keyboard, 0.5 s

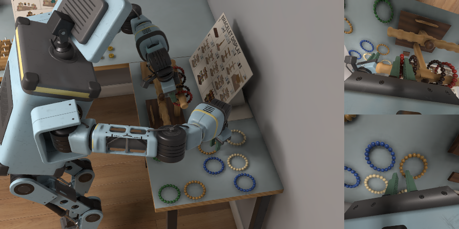R 189 1437 1146, 0 100 0, -65 0 76, 20. L 21 1275 1254, 25 97 4, -18 1 98, 10. Base. Camera 1481, 1 74 67, 100 -1 0

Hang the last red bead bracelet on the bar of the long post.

R> f27 s1 e1 L> a1 f3 x10
